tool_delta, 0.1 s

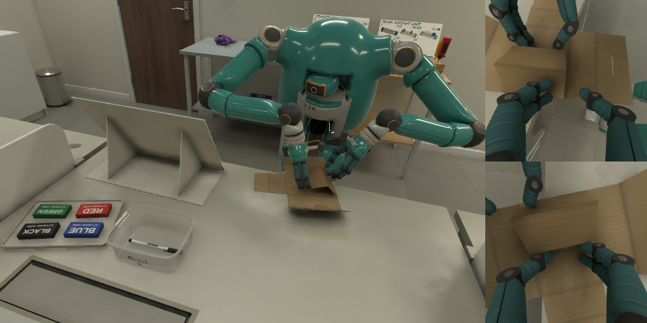R 228 574 759, 33 94 -11, -22 -4 -98, 40, tips 0 -29 146, 12 28 147, -12 28 146. L 325 561 812, -60 80 0, 0 0 100, 40, tips 0 29 146, 12 -28 147, -12 -28 146. Base. Camera 1345, 2 56 83, 100 -4 0

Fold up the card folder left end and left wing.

R500500502501500500501t500500500i500500500m500503501 L490498487505506494499t500500500i500500499m500500500 B500500500
